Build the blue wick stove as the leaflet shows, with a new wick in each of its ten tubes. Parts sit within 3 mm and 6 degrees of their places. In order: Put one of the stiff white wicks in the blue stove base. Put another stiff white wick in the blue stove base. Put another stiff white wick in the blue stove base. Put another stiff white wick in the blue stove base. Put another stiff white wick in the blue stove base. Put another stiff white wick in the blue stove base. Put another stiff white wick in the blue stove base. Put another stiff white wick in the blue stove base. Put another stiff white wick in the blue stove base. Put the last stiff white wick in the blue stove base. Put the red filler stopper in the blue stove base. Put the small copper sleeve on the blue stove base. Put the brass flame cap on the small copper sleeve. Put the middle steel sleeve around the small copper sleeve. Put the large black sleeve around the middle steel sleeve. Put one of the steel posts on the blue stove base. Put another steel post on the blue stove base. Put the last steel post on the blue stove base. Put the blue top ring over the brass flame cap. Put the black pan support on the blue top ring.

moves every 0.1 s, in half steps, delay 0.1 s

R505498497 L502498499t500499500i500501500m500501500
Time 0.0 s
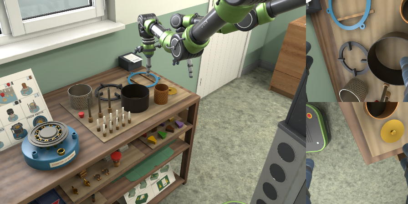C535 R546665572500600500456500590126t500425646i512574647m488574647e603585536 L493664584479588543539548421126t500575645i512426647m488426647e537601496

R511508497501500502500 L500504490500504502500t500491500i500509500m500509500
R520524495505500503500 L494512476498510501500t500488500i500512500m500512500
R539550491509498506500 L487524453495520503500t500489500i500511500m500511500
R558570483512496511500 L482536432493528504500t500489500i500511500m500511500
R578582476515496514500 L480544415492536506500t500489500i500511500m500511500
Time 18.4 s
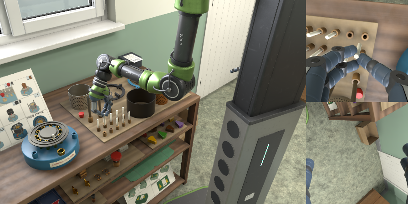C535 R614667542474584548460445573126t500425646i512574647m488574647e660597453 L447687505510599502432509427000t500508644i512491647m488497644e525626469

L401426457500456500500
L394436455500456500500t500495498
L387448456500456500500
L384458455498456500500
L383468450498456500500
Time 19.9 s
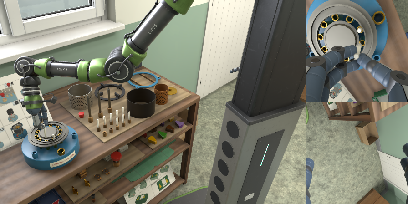C535 R614667542474584548460445573126t500425646i512574647m488574647e660597453 L397678466505599510516509402000t500508644i512492647m488497644e477610471

hold
L502500500500498500500
hold
hold
hold
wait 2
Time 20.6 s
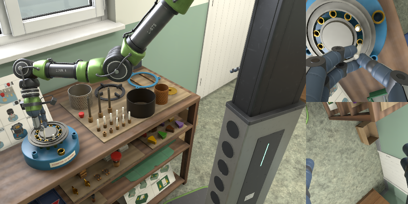C535 R614667542474584548460445573126t500425646i512574647m488574647e660597453 L396679466504599510519509402000t500508644i512492647m488497644e476609470

L504496501
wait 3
Li500510496
L504500499
L506502500502500499500
L506506500
L504508499
L502510499
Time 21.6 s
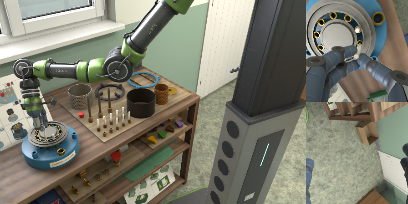C535 R614667542474584548460445573126t500425646i512574647m488574647e660597453 L397679466505599510519509402000t500508644i512492647m488497644e476609470

L502512500
L502512500
L502512500
L502512500
L500512500
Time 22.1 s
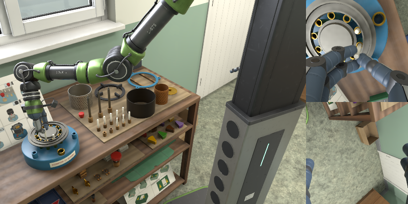C535 R614667542474584548460445573126t500425646i512574647m488574647e660597453 L397682466505599511520510402000t500508644i512492647m488497644e476609470

L500512500
L500512498
L500512498
L500512498
L500512498
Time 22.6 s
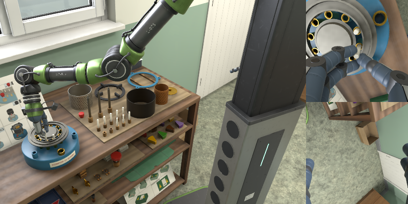C535 R614667542474584548460445573126t500425646i512574647m488574647e660597453 L397685465505599511519510402000t500508644i512492647m488497644e474608470

L500512498t500496499i500511495
L500514498
L502514499
L502514500
L502512500
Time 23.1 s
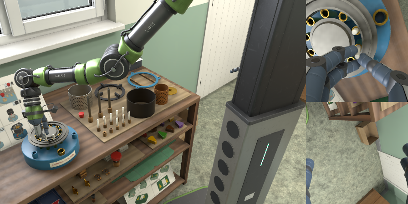C535 R614667542474584548460445573126t500425646i512574647m488574647e660597453 L396688465505599511519510402000t500509645i512493647m488498644e473607470

L502512500
L502512500
L502512500
L502508500
hold
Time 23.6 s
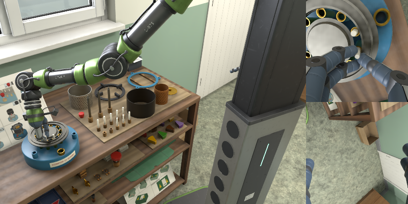C535 R614667542474584548460445573126t500425646i512574647m488574647e660597453 L396691465505599511519510402000t500509645i512493646m488498644e472606470

hold
hold
Lt500496499i500506498
Lt500499500i500501500
L502496500t500501500i500499500m500499500
L502494500t500503499i500498499m500497500
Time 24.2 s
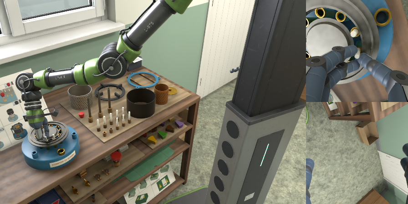C535 R614667542474584548460445573126t500425646i512574647m488574647e660597453 L396692465505599511519510402000t500510645i512492647m488498644e472606470

L504480501500502500500t500504499i500497499m500495500
L507466504500506500500t500506500i500494500m500492501
L522460518500516500500t500506501i500493500m500490502
L545462536500526500500t500504501i500495500m500491502
L572466557500536500500
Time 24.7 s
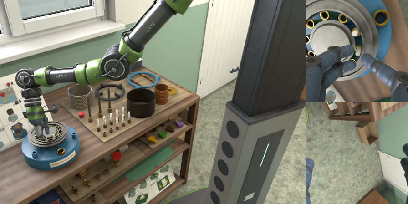C535 R614667542474584548460445573126t500425646i512574647m488574647e660597453 L397687466505599511516510402011t500516645i512486647m488490645e475608470

L593470575498542501500m500496501
L606480586498546500500
L612494590500548500500
L612508590500548500500
L612520590500548500500
